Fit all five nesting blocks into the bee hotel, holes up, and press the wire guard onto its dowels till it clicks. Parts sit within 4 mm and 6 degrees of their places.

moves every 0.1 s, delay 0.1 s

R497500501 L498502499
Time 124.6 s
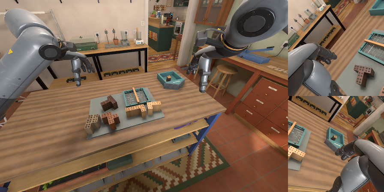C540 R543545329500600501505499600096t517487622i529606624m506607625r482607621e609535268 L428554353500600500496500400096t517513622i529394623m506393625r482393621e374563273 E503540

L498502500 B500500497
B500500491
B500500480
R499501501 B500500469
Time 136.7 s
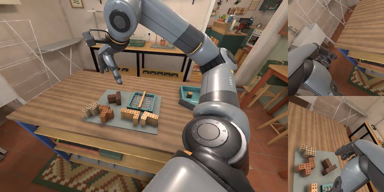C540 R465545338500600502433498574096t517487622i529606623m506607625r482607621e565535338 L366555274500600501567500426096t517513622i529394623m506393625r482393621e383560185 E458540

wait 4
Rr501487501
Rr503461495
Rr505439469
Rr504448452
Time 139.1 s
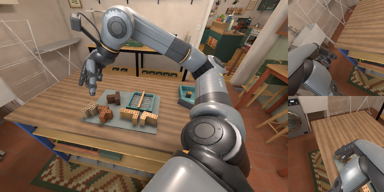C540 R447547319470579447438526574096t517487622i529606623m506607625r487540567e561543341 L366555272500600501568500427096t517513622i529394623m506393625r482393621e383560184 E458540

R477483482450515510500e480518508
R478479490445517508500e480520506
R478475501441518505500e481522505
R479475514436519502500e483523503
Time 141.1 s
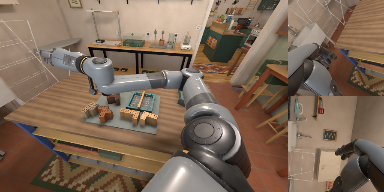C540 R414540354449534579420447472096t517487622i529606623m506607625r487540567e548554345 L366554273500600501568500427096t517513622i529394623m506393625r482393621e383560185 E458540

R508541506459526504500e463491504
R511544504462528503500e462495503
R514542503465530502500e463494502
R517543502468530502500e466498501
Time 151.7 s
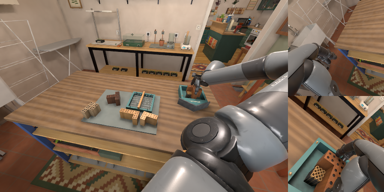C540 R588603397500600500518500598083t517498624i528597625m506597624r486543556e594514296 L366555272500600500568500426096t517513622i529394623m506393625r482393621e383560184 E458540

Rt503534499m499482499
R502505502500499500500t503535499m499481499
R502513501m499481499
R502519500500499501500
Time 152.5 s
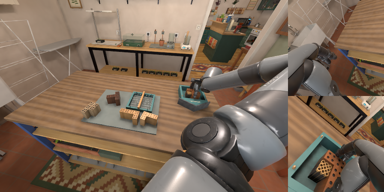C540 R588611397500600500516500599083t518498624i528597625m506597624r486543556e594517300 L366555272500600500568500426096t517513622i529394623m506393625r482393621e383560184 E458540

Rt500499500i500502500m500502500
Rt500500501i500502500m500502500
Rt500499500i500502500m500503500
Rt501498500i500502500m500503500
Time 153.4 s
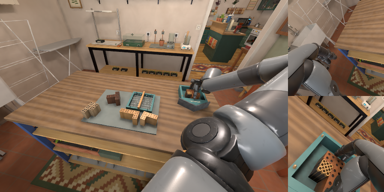C540 R588610397499600500516500599094t518492623i529602625m506602624r487542558e594517300 L366555272500600500568500426096t517513622i529394623m506393625r482393621e383560184 E458540

R488476502r500499505
R476483501499501500500r500499505
R465490501499501499500r500499504
R453496500499501499500
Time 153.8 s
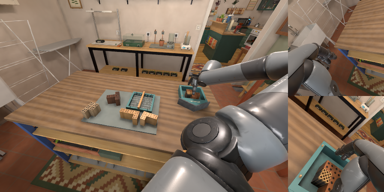C540 R580601397500600500517500598096t517488622i529606624m506607624r487541565e594514296 L366555273500600501568500427096t517513622i529394623m506393625r482393621e383560184 E458540

R444500498499502499500
R439502497499502499500r500500501
R437503498500502499500
R435503499500502499500
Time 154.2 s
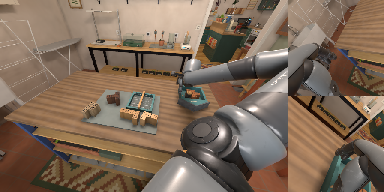C540 R559600395502600499520500598096t517487622i529606624m506607624r487541566e593515299 L366555272500600500568500427096t517513622i529394623m506393625r482393621e383560184 E458540

R434502500499502499500
R432502499499501499500
R431502496499501499500
R431502491500502499500
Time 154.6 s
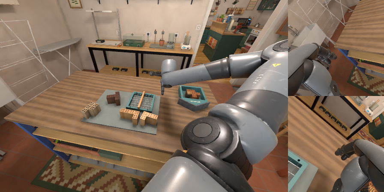C540 R531600394503600499523500597096t517487622i529606624m506607624r487541567e589522313 L366555272500600501568500427096t517513622i529394623m506393625r482393621e383560184 E458540

R432502486500502498500
R433502482
R434503479499501499500e454526540
R436503477499502499500
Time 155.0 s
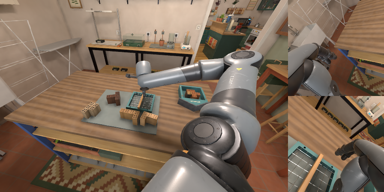C540 R498600387505600499526500597096t517487622i529606624m506607624r487541567e578534330 L366555272500600500568500427096t517513622i529394623m506393625r482393621e383560184 E458540

R436501477500502498500
R438502478499502499500
R439502478499502499500
R440502480e430515515
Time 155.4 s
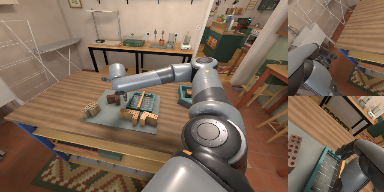C540 R470600377507600498529500596096t517487622i529606624m506607624r487541567e557544343 L366555273500600500568500427096t517513622i529394623m506393625r482393621e383560184 E458540

R439502482500501499500e426510508
R439502483500502499500e423501501 Le503505488
R439502483500502499500e423494493
R439501485500502499500e423488485
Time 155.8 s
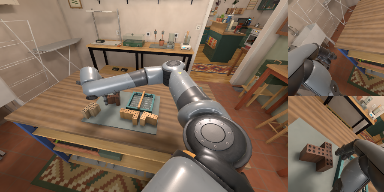C540 R444600368509600497532500595096t517487622i529606624m506607624r487541567e530548346 L366555272500600500568500427096t517513622i529394623m506393625r482393621e383560184 E458540

R440501486e425493478
R446501488500501500500e432499473
R456505490500501500500e439503470
R467507493500501500500
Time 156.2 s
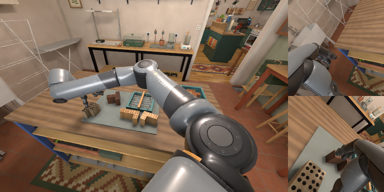C540 R422600363511599497534499594096t517487622i529606624m506607624r487541567e503545340 L366555273500600500568500427096t517513622i529394623m506393625r482393621e383560184 E458540

R478508496
R489507498
R497504500
hold
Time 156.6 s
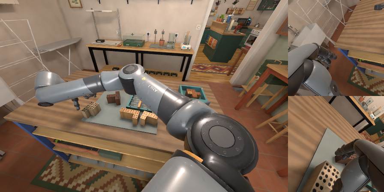C540 R410602360512599497535499594096t517487622i529606624m506607624r487541567e491547332 L366554273500600500568500427096t517513622i529394623m506393625r482393621e383559184 E458540

R502502501
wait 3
R502501500
hold
hold
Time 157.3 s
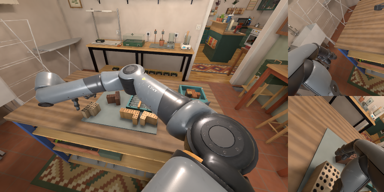C540 R410602360511599497535499594096t517487622i529606624m506607624r487541567e491547332 L366554273500600500568500427096t517513622i529394623m506393625r482393621e383559184 E458540

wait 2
R502512499500500501500
R503522499500499502500t500502501i500498501m500498500
R503524500i500499501
R502519501t500510502i500498501m500497500
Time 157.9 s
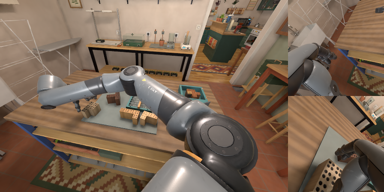C540 R411606359510599497534500594096t517487622i529606624m506607624r487541567e492549333 L366554273500600501568500427096t517513622i529394623m506393625r482393621e383559184 E458540

R501514500t500510501i499494501m500493500
R501510500i499493501m500490500
Rt500499500m500495500
Rt500502500i500500501m500499500
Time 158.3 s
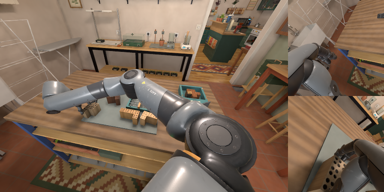C540 R411612359510599497534500594087t517496623i528600625m506600624r487541567e492552333 L366554273500600501568500427096t517513622i529394623m506393625r482393621e383559184 E458540

Rt501518502i500495502m500494501r500500498
R501502500t501533500i499488502m500488500r500500497
Rt502543497i499479502m500481499
Rt502540497r500500497
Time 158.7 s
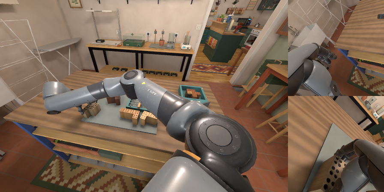C540 R410613359510599497534500594085t517498624i528600625m506599625r487541565e491552333 L366554273500600501568500427096t517513622i529394623m506393625r482393621e383559184 E458540

Rt503538497i499481502r500500497
Rt503536498i499483502m500482500
R502500501t503535498i499484502m500483500r500500497
R502493501t503534499
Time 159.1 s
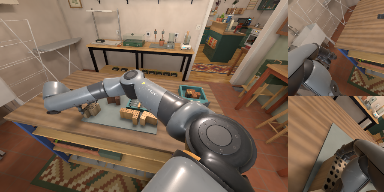C540 R410613359510599497534500594083t516499624i528598625m506598624r487541562e491552333 L366554273500600500568500427096t517513622i529394623m506393625r482393621e383559184 E458540

R501483501t503533499m500484500r500500497
R501469501
R502461500e490479492
R502464500i499484502r500501498e489479492
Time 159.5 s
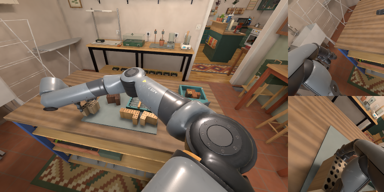C540 R410606359510599497534500594083t516499624i528599625m506599625r487541559e492549333 L366554273500600500568500427096t517513622i529394623m506393625r482393621e383559184 E458540

R503473501t504533499
R511478503499497499500r500501499
R520479507500494500500r500501499
R534485511500491500500
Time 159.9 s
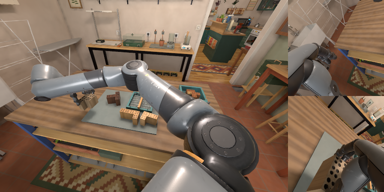C540 R412593360510599497532500595083t517499624i528599625m506598625r487542557e495543335 L366555273500600501568500426096t517513622i529394623m506393625r482393621e383560184 E458540

R546492514499488500500
R556497517499485500500e552491518
R561500519500483500500e561491514
R564501520500483499500e564491507
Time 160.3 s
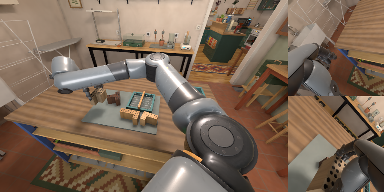C540 R429588365510600499515500599083t517499624i528599625m506598625r486542556e517539344 L366555273500600501568500426096t517513622i529394623m506393625r482393621e383560184 E458540

R563501520499483499500t502532499i499485502e563490499
R564502520499482499500
R563501520499482500500
R564501520500483500500
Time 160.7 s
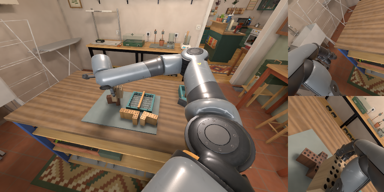C540 R456588374511599502488499599083t517499624i528599625m506598625r486542556e550536343 L366555273500600501568500426096t517513622i529394623m506393625r482393621e383560184 E458540

R564501520500483500500
R564501520499482500500
R563500520499482500500
R563501520500483500500
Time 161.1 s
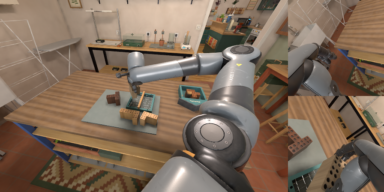C540 R480588381510599505466499594083t517499624i528599625m506598625r486542556e577530329 L366554272500600501568500426096t517513622i529394623m506393625r482393621e383560184 E458540

R563501519500483501500
R563501520500482500500
R563501520500482500500e518494469
R564501520500482500500e514499476
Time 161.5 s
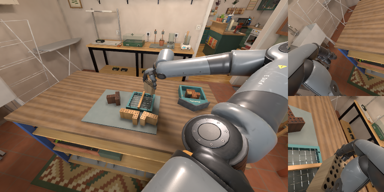C540 R510588390508599507440499580083t517499624i528599625m506598625r486542556e591523311 L366554272500600501568500426096t517513622i529394623m506393625r482393621e383560184 E458540

R563501521500482500500e511502482
R564501521500482499500
R563501520500481500500
R564502521500481500500t501531499i499485502m500485500
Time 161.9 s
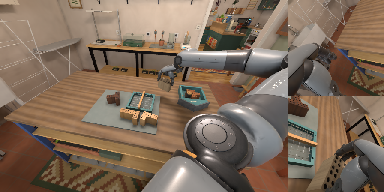C540 R538588399507599510421499562083t517499624i528599625m506598625r486542556e595525305 L366555272500600501568500426096t517513622i529394623m506393625r482393621e383560184 E458540

R564502522500482500500
R564503522499482500500
R563505523499483500500
R556507521500486499500
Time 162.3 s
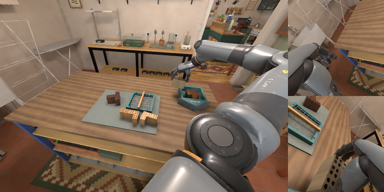C540 R564588407503599511407499538083t516499624i528599625m506599625r486542556e592528312 L366555272500600501568500426096t517513622i529394623m506393625r482393621e383560184 E458540

R547508518500489499500
R536509515500493499500
R526508513500496499500
R517506510
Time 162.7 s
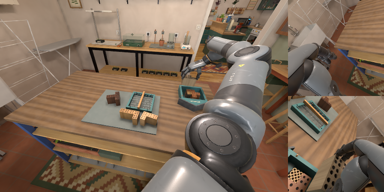C540 R582590413501599513402499520083t516499624i528599625m506599625r486542556e579531328 L366555272500600501568500426096t517513622i529394623m506393625r482393621e383560184 E458540

R510504508
hold
R502501509500500502500
hold
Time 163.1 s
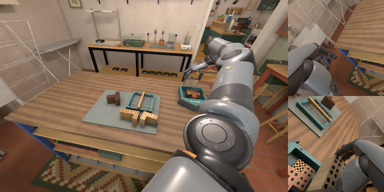C540 R586591413504599512402501519083t516499624i528599625m506599625r486542556e576534331 L366555272500600500568500427096t517513622i529394623m506393625r482393621e383560184 E458540

hold
hold
hold
R503501509
R502500511
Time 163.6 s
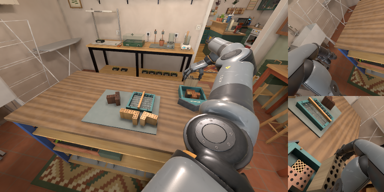C540 R586591413504599512402501518083t516499624i528599625m506599625r486542556e576534331 L366555272500600500568500427096t517513622i529394623m506393625r482393621e383560184 E458540

R501501512
hold
hold
hold
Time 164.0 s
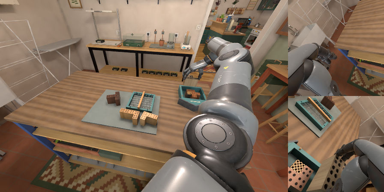C540 R585591413504599512402502518083t516499624i528599625m506599625r486542556e575534332 L366555272500600500568500427096t517513622i529394623m506393625r482393621e383560184 E458540

hold
Rt503531499i499485502
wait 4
R503501510
Re514492486
R502501509
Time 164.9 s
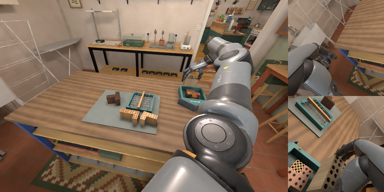C540 R585591414504599512402502518083t517499624i528599625m506599625r486542556e574534332 L366555272500600501568500427096t517513622i529394623m506393625r482393621e383560184 E458540

Re518491484
R505501507
R506500507500500500500e518489484
R504500507e518489484
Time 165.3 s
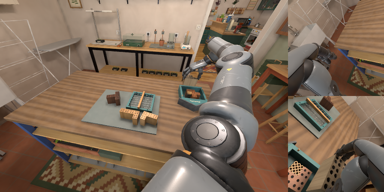C540 R584590414502599512402500519083t517499624i528599625m506599625r486542556e576536332 L366554272500600500568500427096t517513622i529394623m506393625r482393621e383560184 E458540

Re517489484
hold
R504499507501499500500e516488485
R504499508e515490485
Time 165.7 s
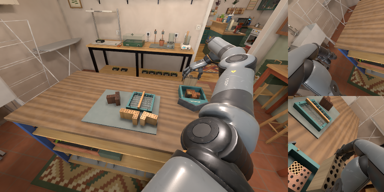C540 R584590414502599512402499519083t517499624i528599625m506599625r486542556e578537331 L366555272500600500568500426096t517513622i529394623m506393625r482393621e383560184 E458540

Re513489486
R502499508
R503499508e512488487
Re513490487
